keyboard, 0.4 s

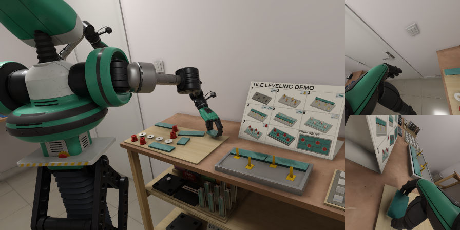R 150 518 1138, 1 100 -2, 50 -2 -87, 67, tips 15 3 124, 24 85 125, 6 85 125, -10 40 58, -22 41 53. L -380 118 1343, 0 100 0, -18 0 -98, 96, tips 15 12 123, 21 -106 124, 4 -106 125, -13 -107 122, -28 -104 102. Base. Camera 1412, -4 33 94, 99 13 0

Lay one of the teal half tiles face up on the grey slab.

R> d1 r35 s8 q1 x15 ring 0 1 -1 little 0 1 -1
